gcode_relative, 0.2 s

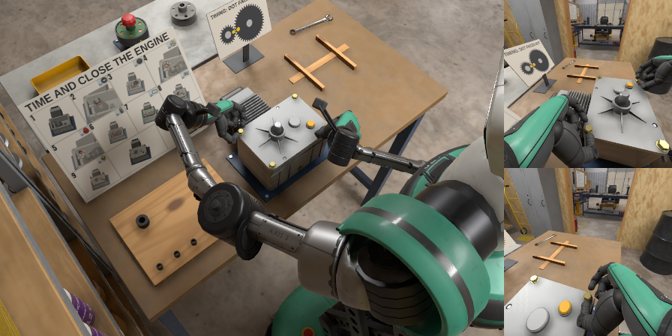R 393 -97 1003, 57 0 -82, 1 -100 0, 11, tips 18 28 107, 17 66 108, 6 43 74, -10 40 66, -22 39 59. L 517 88 1003, -50 -28 -82, -49 87 0, 11, tips 17 -29 106, 18 -66 108, 6 -44 74, -10 -40 65, -21 -39 59. Base. Camera 5 471 1926, 39 -32 -87, -63 -78 0

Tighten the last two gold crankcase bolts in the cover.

T1 G91 G1 X0.3 Y-1.0 Z-0.3 A0.0 B0.0 C10.5 S11.3
T2 G91 G1 X0.5 Y0.4 Z-1.4 A0.4 B-0.3 C11.5 S11.1
